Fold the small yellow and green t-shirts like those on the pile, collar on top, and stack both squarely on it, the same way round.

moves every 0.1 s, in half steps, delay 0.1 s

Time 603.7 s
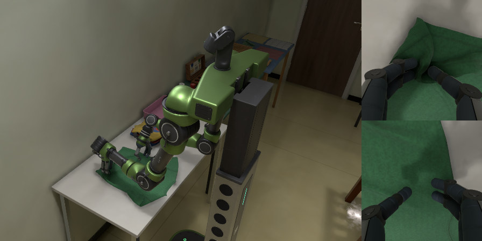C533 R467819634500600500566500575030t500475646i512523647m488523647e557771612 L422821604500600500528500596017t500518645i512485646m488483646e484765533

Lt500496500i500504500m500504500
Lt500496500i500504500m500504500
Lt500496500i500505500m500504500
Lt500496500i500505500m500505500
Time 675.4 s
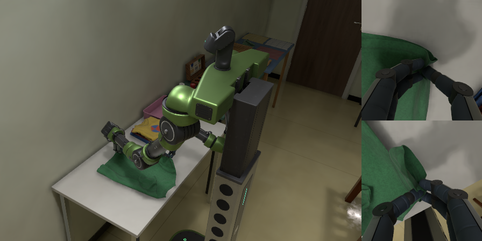C533 R506805623513598512578482561000t500494645i512505647m488504647e591768598 L433818644507599512536486592000t500509645i512495647m488497647e477753555

R476478451505510503500 L491490482511502494500
R474484451504508502500 L491492482511502494500
R474488448504506502500 L491494481512500493500
R474496448 L490496480512500493500
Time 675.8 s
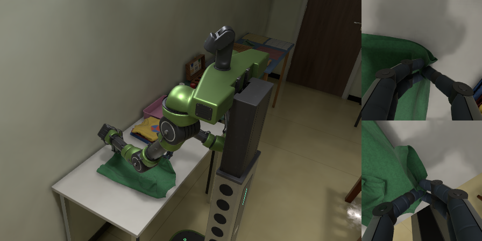C533 R501801615513598514581481556000t500494645i512505647m488504647e590768603 L431817641510598518536479591000t500509645i512495647m488497647e476755551

R474502448504502500500 L489498482511500494500
R475506449 L489500482511502494500
R475510449504500500500 L491502481511502494500
R475512449 L491504481512502493500
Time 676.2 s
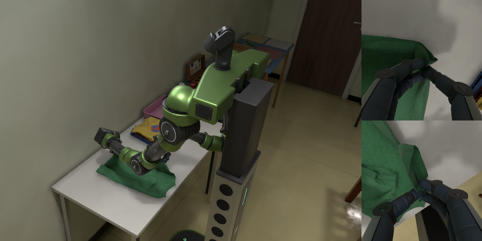C533 R497801606514598516581480554000t500494645i512505647m488504647e587769607 L429816638514596525535472589000t500509645i512495647m488497647e476756548

R474516451504500502500 L491504481512502493500
R478524452 L492506483512500493500
R479530455504500500500 L492508483512500493500
R481536460 L493512486512500493500m500519490
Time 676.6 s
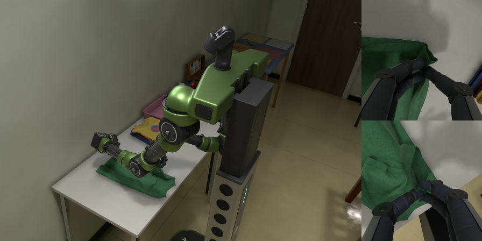C533 R492805598513597518581479554000t500494645i512505647m488504647e582770609 L428818636518593531535464587000t500509645i512495647m488497647e475757546

R485542466504500500500 L493512486514502493500
R489546471 L494514489514502493500
R491548476504500502500 L495514491514502493500
R493548481504500502500 L497514492511500494500
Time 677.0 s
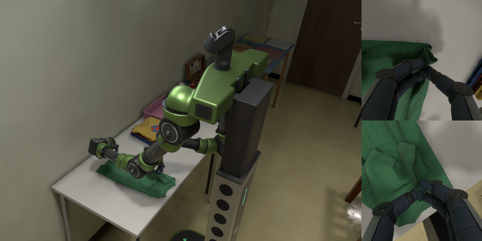C533 R490812593514597520581477554000t500494645i512505647m488504647e579770610 L427820634523590538534456583000t500509645i512495647m488497647e473757544

R495544487 L499512493511500494500
R498536490 L500510496
R501526494502500501500 L501508498506500496500
R502516496
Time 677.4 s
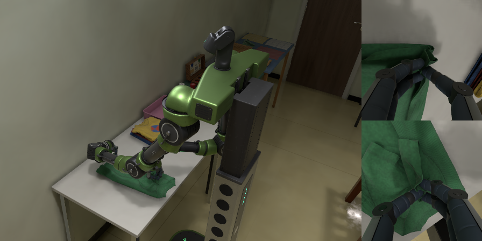C533 R489819590513597522581477553000t500494645i512505647m488504647e579770610 L426822633525586543532450580000t500509645i512495647m488497647e471756544

hold
hold
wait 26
R501498498500498500500 L502498496499500502500
R498498495497498501500 L500498496
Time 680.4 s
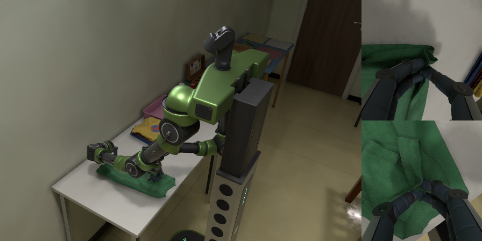C533 R489820590513597523582477553000t500494645i512505647m488504647e579770610 L426822633526586544532449580000t500509645i512495647m488497647e471756544

R497498492495496502500 L499496493496502505500
R496498489492496503500 L497494492494502504500
R496498489 L497494492494500504500
R495498491495496502500 L499496493496500503500
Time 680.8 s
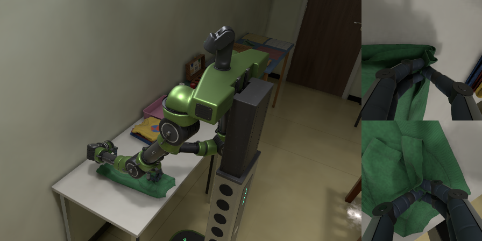C533 R488820589512597520581479555000t500494645i512505647m488504647e579770610 L426822632525587543533451581000t500509645i512495647m488497647e471756543

L500498496496500503500
hold
hold
hold
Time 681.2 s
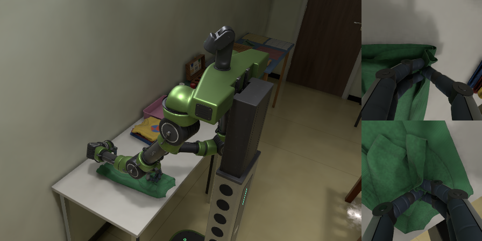C533 R487820588511598518580480557000t500494645i512505647m488504647e578770610 L425822631523588540534454582000t500509645i512495647m488497647e472756543

L503498499
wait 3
R504498497499500502500t500519489i500484492m500484492 L501496498499500502500t500479489i500515492m500516492
Rt500506495i500497496m500497496 L500496500496500503500t500493495i500502497m500502497
R502498496496502503500t500490500i500511499m500511499 L502494501491500505500t500508499i500488499m500487499
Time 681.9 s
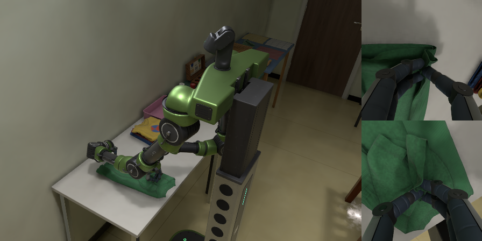C533 R487820588511598518580481557000t500494645i512505647m488504647e579770610 L425822631523589540534454582000t500509645i512495647m488497647e472756543

R501498498494502504500t500484501i500516500m500516500 L501494503489500506500t500514500i500483500m500483500
R501498498493500506500t500482502i500517501m500517501 L502494505485500508500t500516501i500482501m500481500
R501498498491500505500t500490501i500509501m500509501 L502494505482500509500t500509501i500490501m500489501
R501498498491498505500t500497500 L502496505482500511500t500503500i500497500m500496500
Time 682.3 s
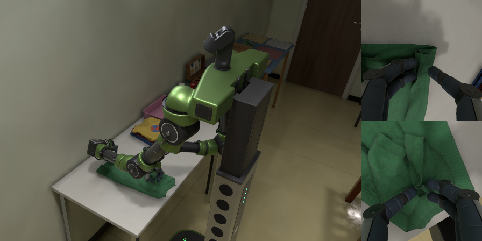C533 R487820588509598515581484557020t500481645i512518646m488518646e580770610 L425821632520592535536460584022t500521645i512481646m488482646e472756544

R501498498491498505500 L502496505481500513500
R501498498493498506500 L503496504481500513500t500499500i500501500
R501498498493498506500 L502496505481500513500
R501498498494496504500 L502496505481500513500
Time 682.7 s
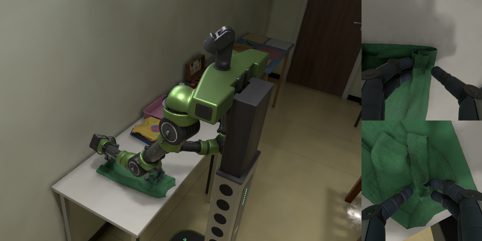C533 R487820587506599511580489558027t500477645i512522647m488521646e582770611 L425821632514596524538472588029t500524645i512478646m488478646e474756546

R500498500492496503500 L504498506480502510500
R500498500494496504500 L504496506482502511500
R502500501494496504500 L504496506484502510500
L503498504488502507500
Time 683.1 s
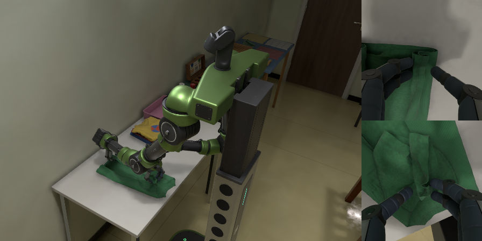C533 R487820587504600507579493560027t500477645i512522647m488521647e583770610 L425821633508599513540485590028t500523645i512478646m488478646e474755549

R503500499497496501500 L504498502491500505500
L503498499494500504500
hold
L501498498
